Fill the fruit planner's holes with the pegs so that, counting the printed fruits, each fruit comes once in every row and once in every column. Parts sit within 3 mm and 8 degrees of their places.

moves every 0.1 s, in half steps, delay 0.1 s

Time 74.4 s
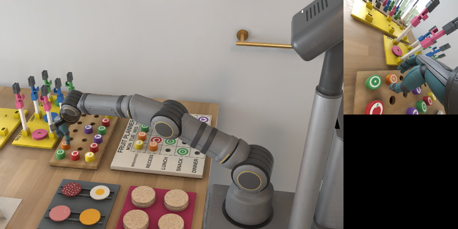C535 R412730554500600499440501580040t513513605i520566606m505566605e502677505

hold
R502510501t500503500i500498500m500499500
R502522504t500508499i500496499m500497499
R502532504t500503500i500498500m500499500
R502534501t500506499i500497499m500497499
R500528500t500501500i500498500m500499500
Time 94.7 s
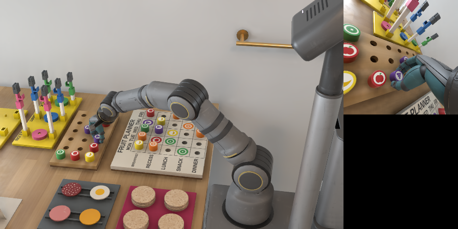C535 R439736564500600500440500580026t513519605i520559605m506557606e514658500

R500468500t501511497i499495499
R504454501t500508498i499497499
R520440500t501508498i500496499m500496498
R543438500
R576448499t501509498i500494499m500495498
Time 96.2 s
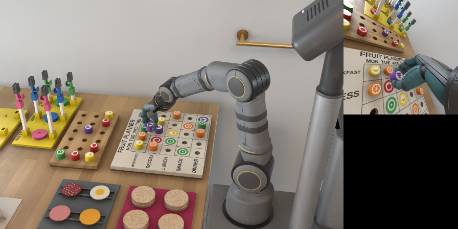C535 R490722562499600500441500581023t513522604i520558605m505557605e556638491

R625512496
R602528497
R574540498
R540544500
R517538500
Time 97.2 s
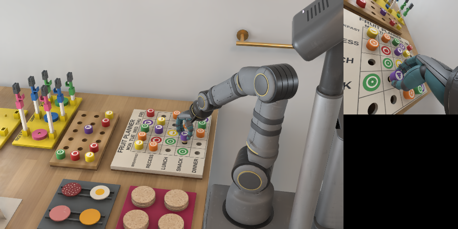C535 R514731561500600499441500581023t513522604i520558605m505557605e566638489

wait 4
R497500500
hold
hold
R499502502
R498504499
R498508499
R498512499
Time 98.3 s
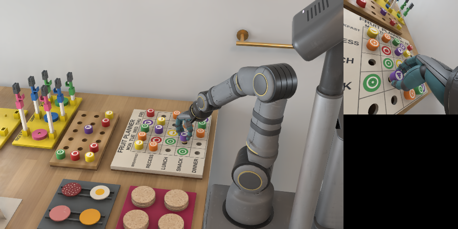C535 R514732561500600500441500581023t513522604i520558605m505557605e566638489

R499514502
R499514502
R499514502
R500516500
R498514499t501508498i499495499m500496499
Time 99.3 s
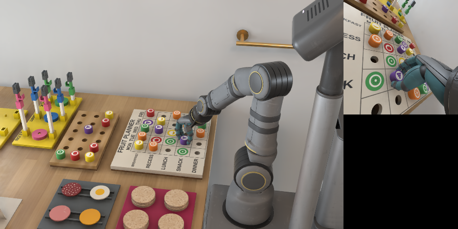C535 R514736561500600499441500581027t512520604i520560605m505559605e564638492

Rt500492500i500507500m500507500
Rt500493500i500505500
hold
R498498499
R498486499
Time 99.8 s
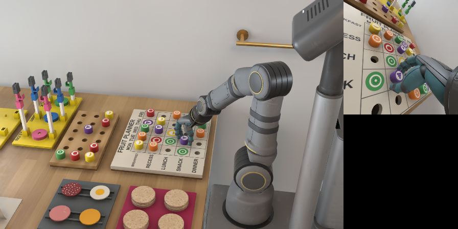C535 R514736561500600499441500581040t512513605i520566605m505566605e564638492

R497468500
R481448498
R459436492
R423444483
R391460476
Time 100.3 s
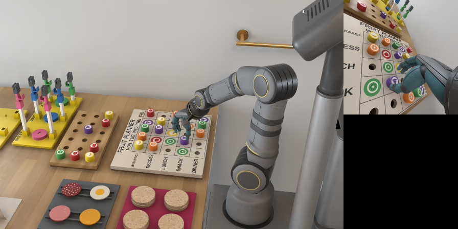C535 R509726560500600500441500581040t512512605i520566605m505566605e565638487

R369480472
R358494469
R355500467500498500500
R355500467
R355500467
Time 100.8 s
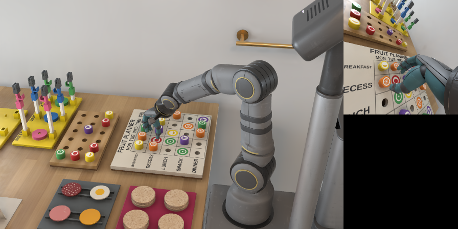C535 R481724554501600500441501581040t512512605i520566605m505566605e551639491

R356500470
R356500470
R357500468
R358500469502498501500
R358500469
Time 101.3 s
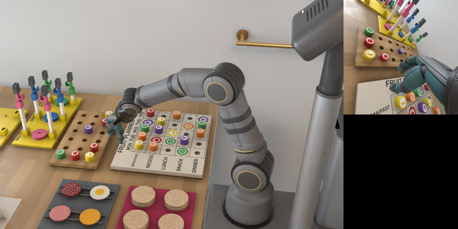C535 R451724547501600500441501580040t512512605i520566605m505566605e532644496

R360504470
R366506469
R388516473
R416524482
R450528490
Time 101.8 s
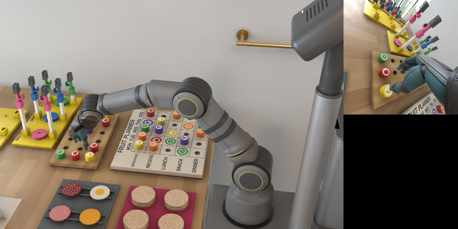C535 R426726541501600500440501580040t512512605i520566605m505566605e514656497

R475522496
R493514500
hold
hold
hold
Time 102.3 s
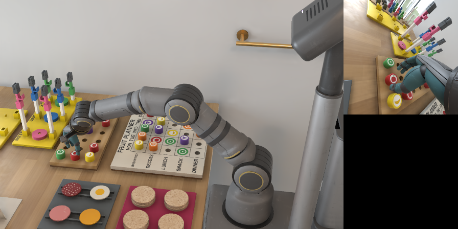C535 R423729540500600500440500580040t512512605i520566605m505566605e511659497

hold
hold
hold
R502498501
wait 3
R502512501t501503500i499499500
R502522501t501507500i499497500m500498500
R502534501t500502500i500498500
R500534500t500504500i500498500m500498500
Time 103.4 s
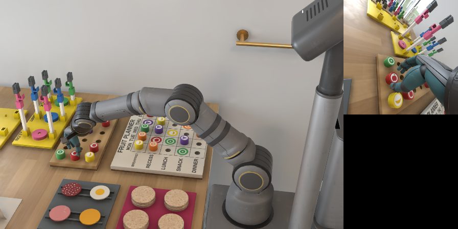C535 R423732541500600500440500580034t513517605i520564605m505564605e511660497

R500528500t500502500i500498500m500498500
R500518500t500504500i500495500m500495500
Rt500504500
Rt500504500i500495500m500495500
Rt500504500i500495500m500495500
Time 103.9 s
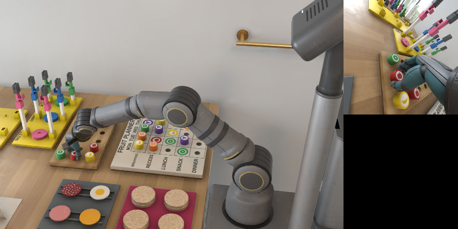C535 R423736541500600500440500580025t513520605i520559605m505559605e510661497

Rt500499500i500501500
R500492500t500503499i500498499m500500499
R500482500t501509498i499496499m500498499
R500466500t501514497i499494499m500496499
R503454502t501511498i499495499m500496499
R518442509i499494499
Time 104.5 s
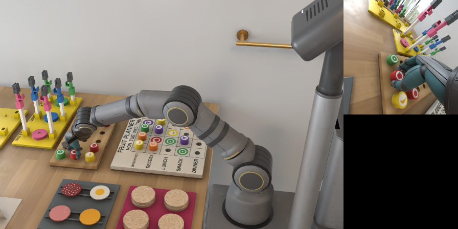C535 R423733541501600500440500580023t513522604i520559605m505558605e511660497

R541438516
R572448527m500495498
R601464535
R620482543t501511497
R626494545i499493499
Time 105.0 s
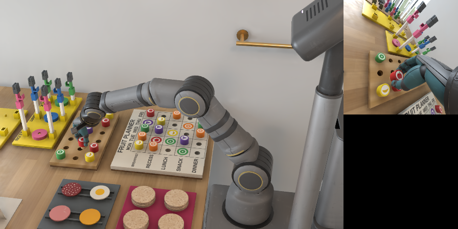C535 R435723545500600500440500580023t513522605i520558606m505557605e523649497

R628498546t501513496i499493498
R628500546498502499500i499492498m500495498
R628500546
R628500546
R628500546
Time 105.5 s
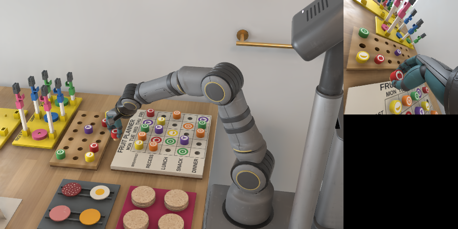C535 R462722554500600500440500580023t513522604i520558605m505557605e540641496

R628500546
R628500546500502500500
R628500546
R626500545
R626500545
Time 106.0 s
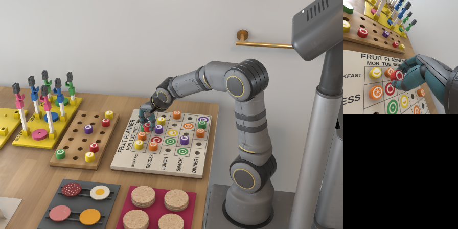C535 R488723564499600500441500581023t513522604i520558605m505557605e553638492

R625504546
R619510544
R600526537
R572540527501500498500
R542546517
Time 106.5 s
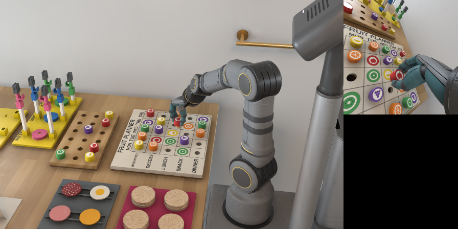C535 R512725572499600500441500581023t513522604i520558605m505557605e557638492

R518540509
R506528502
R500516500
hold
hold
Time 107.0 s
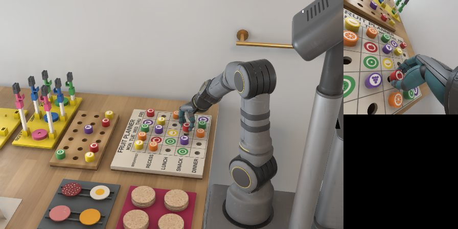C535 R516731574500600500441500581023t513522604i520558605m505557605e555639494

hold
R499500502
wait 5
R497500500
R496500499
hold
hold
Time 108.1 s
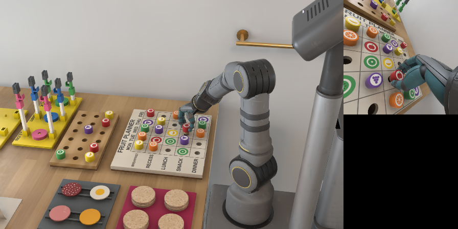C535 R516732574500600500441500581023t513522604i520558605m505557605e554639495

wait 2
R500502500
R500506500
R498510499
R498514499
R498516499
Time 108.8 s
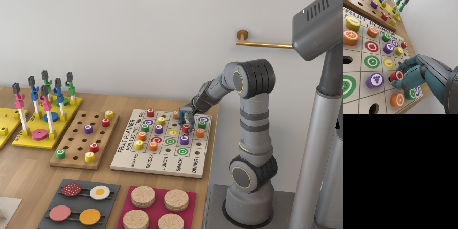C535 R516733574500600500441500581023t513522604i520558605m505557605e554639495

R500516500
R500516500
R500514500t500511497i499493498m500496499
Rt500505499i500497499m500498499
Rt500499500i500501500m500501500
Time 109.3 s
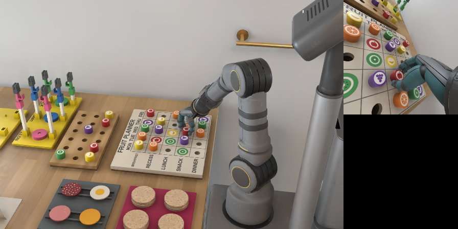C535 R516736574500600500441500581023t512522604i520558605m505557605e552639497

R497500500m500501500
Rt501498500i500502500m500502500
Rt501498500i500502500m500502500
Rt501495500i500505500m500505500
Rt500493500i500506500m500506500
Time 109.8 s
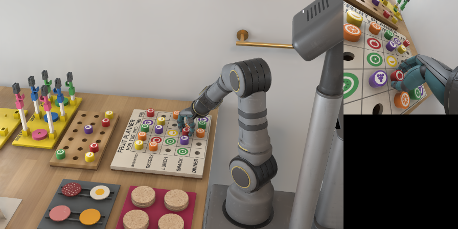C535 R516736573500600500441500581029t513519604i520561605m505560605e552639497

hold
hold
R499482502
R496462502
R481442508
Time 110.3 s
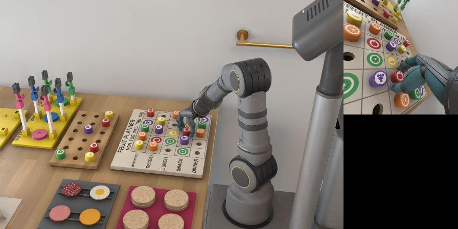C535 R516735574500600500441500581040t513513604i520566605m505566605e553639496

R458436516
R426446529
R397464541
R378484546
R370494550
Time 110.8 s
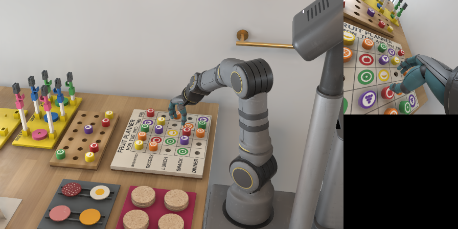C535 R504724578500600500441500581041t513513604i520566605m505566605e548640498

R369500549500498500500
R369500549
R369500549
R369500549
R367500551
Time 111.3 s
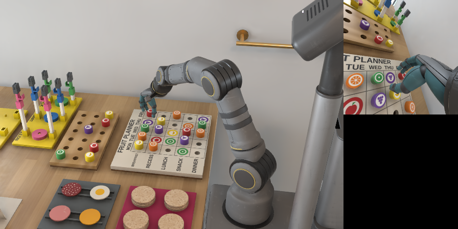C535 R477724589501600500441501580041t513513604i520566605m505566605e530649508

R369502549
R373504550500498503500
R381510546
R405520537
R431528526
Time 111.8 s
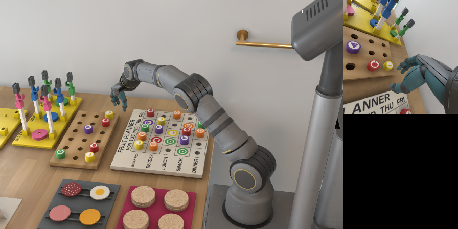C535 R451725598501600500440501580041t513513604i520566605m505566605e514668519

R461528516
R481522508
hold
hold
hold
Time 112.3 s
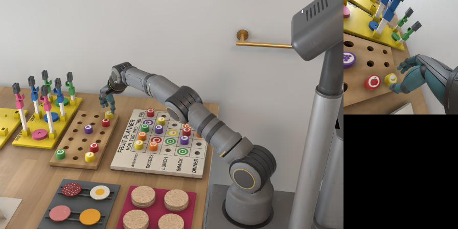C535 R444729601500600500440500580041t513513604i520566605m505566605e512675522

hold
hold
hold
R503498500
hold
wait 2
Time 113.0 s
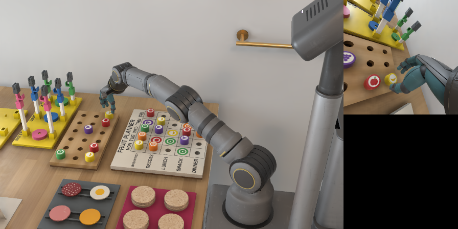C535 R444729601500600500440500580041t513513604i520566605m505566605e512675522

hold
R500512500t500502500i500499500
R501522498t500507500i500497500m500498500
R501534498t500502500i500499500m501500500
R500534497t500506500i500497500m500497500
R500528500t500501500m500499500
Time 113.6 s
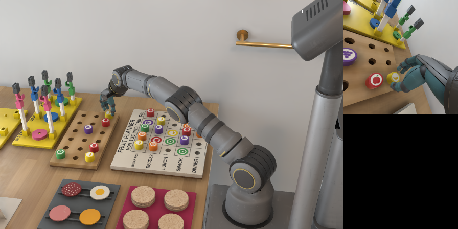C535 R444734601500600500440500580035t513517604i520564605m505565605e512675522

R500518500t500504500i500495500m500496500
Rt500504500i500495500m500496500
Ri500495500m500496500
Rt500504500i500494500m500496500
Rt500498500i500499500m500496501
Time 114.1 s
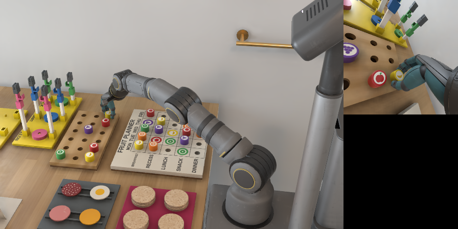C535 R444736601500600500440500580025t513521605i520559606m505559605e511676522

R500492500m500496501
R500484500t500502499i499497499m500501500
R500466500t501509499i499494499m500499499
R503452500t501513497i499493498m500498498
R518440499t501509498i500495499
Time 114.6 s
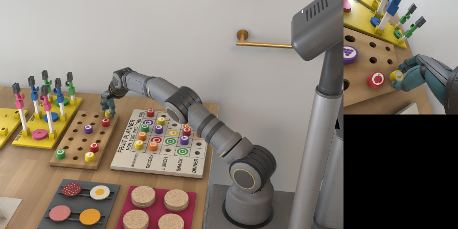C535 R444732601500600500440500580024t513521604i520558606m505558605e512675522

R543438500t501509498i499494499m500497499
R577450497t501509498i499493499
R605466496t501510498e550416467
R626482495
R634492495500502497500t501511498i499492498m500496499
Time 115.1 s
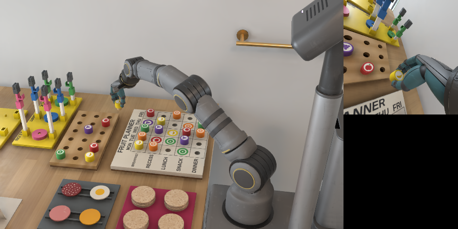C535 R459723600499600500440499580023t512521604i520558606m505557605e520661517

R636498495t501512497
R635500493t502513496i499491497m500495498
R635500493
R634498495t502513497
R634500495500502500500
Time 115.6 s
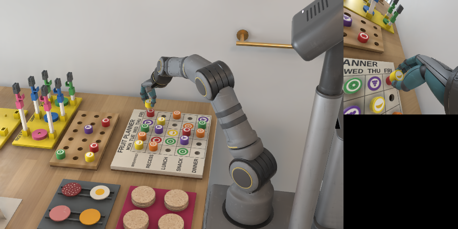C535 R488722599500600500441500581023t512521604i521557605m505557605e535649513

R634500495
R634504495
R626510495498502499500
R604526498
R577540497
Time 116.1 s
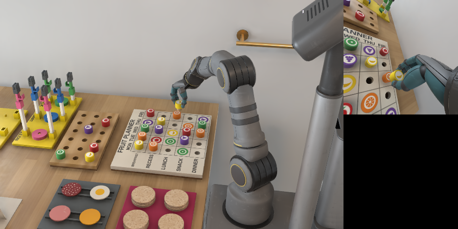C535 R514724599500600500442500581023t512521604i521557605m505557604e547644510

R543544500
R518538499
R506526499
R500516500
hold
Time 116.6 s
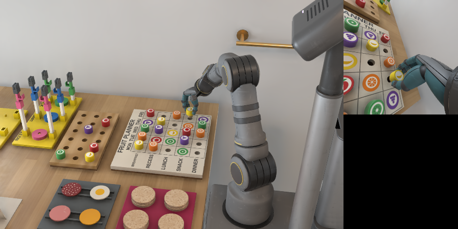C535 R520731598500600500442500581023t512521604i521557605m505557604e548644512

hold
hold
Rt503514496m500496499
hold
hold
R498502499
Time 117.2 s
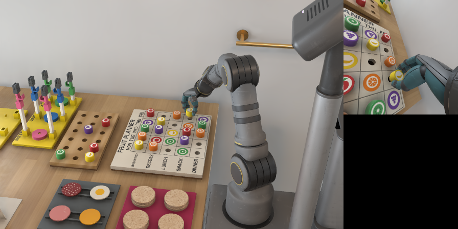C535 R520731598500600500442500581023t513522604i521557605m505557605e548645512

R498506499
R498510499
R500512500
R500512500
R500514500
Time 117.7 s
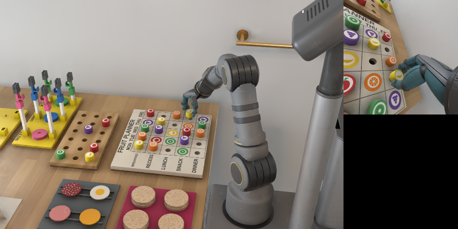C535 R520733598500600500442500581023t513522604i521558605m505557605e548645513

R497514500
R497514500
R497512500t501508498i499494499m500497499
Rt500501500i500499500m500499500
R500502500t500499500i500501500m500501500
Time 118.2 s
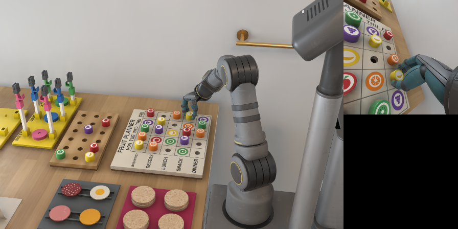C535 R520736598500600500442500581023t513521604i521558605m505557605e548646515

Rt500499500i500502500m500502500
Rt500498500i500502500m500502500
Rt500498500i500503500m500503500
Rt500493500i500506500m500507500
Ri499505500
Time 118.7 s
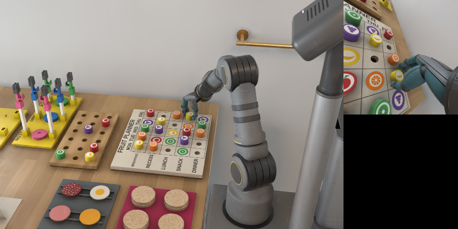C535 R520736598500600500442500581030t513518604i521561606m505561605e548646515

hold
hold
R498482499
R496464499
R476442495
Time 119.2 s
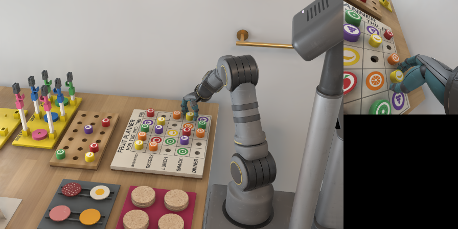C535 R520735598500600500442500581040t513513604i520566606m505566605e548645513

R450434490
R414446481
R385464474500498500500
R364484471
R356494470
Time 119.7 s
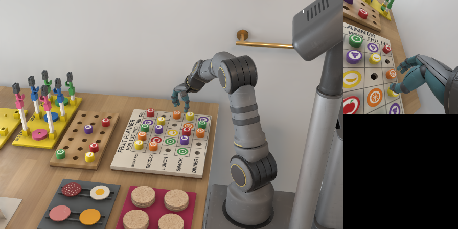C535 R506724595500600500442500581040t513513604i520566606m505566605e544644508

R354498468
R355498467
R357500468
R357500468500498500500
R356500470
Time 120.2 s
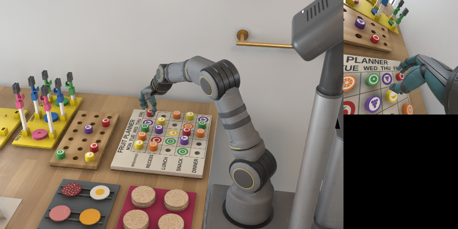C535 R476724589501600500441501581040t513513604i520566606m505566605e530649507

R356500470
R357500468
R357500468
R360502468500498503500
R367508471
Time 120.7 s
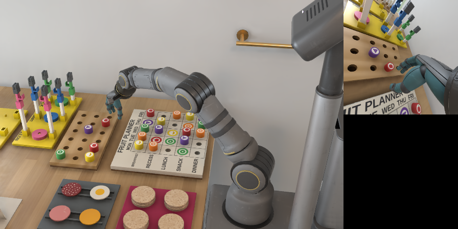C535 R447724582501600500441501580040t513513604i520566606m505566605e514660507

R392518474
R422528481
R456528489
R480522497
hold
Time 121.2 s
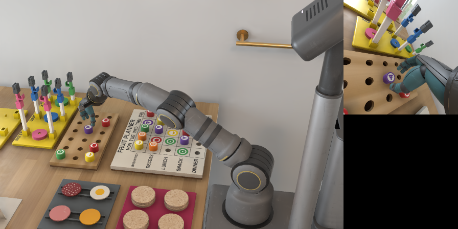C535 R428728578500600499440501580040t513513604i520566606m505566605e506672509

hold
hold
R500500500
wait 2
R503510500t500502500i500499500
R503522500t500507500i500496500m500497500
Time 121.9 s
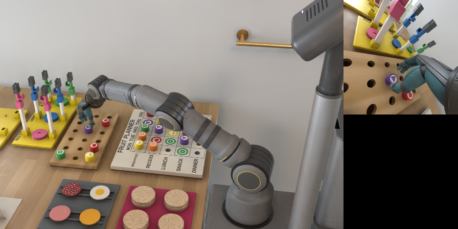C535 R428730578500600500440500580040t513513604i520565606m505566605e506673509

R503532500t500502500i500499500m500499500
R500534500t500506499i500496499m500497499
R500528500t500501500i500497500m500498500
R500518500t500503500i500495500m500496500
Rt500503501i500496501m500496501
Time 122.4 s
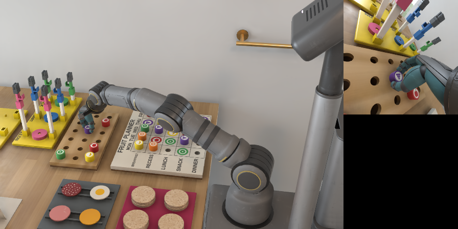C535 R428736578500600500440500580030t513519604i520560605m505562605e505674509

Ri500495500m500496500
Rt500504500i500494500m500496500
Rt500499499i500499499m500495500
R499492502
R500484500t500506499i499496499m500500499
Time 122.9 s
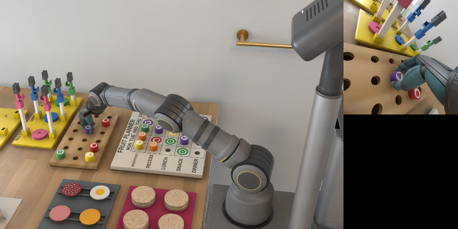C535 R428736578500600500440500580026t513518604i520558605m505557606e505674509

R500468500t501512498i499493499m500499499
R504454498t501513498i499493499m500498499
R519440494m500496499
R541436486i499492498
R574448475
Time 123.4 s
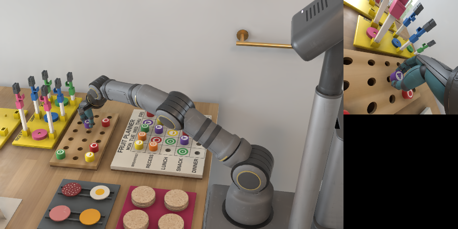C535 R430727577500600500440500580023t513521604i520557606m506558605e507669507

R600464463
R619482454501502498500t501512497m500495498
R627494450t501513497i498491498e581412441
R627498450t502514496m499494498e587424447
R629500451e594434455
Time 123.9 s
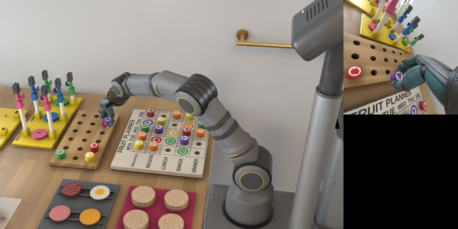C535 R453722568500600501440499580023t512521604i520557606m505557605e523649496

R627500453
R629500454498502499500i499490497
R627500453
R629502451
R626508452497502498500
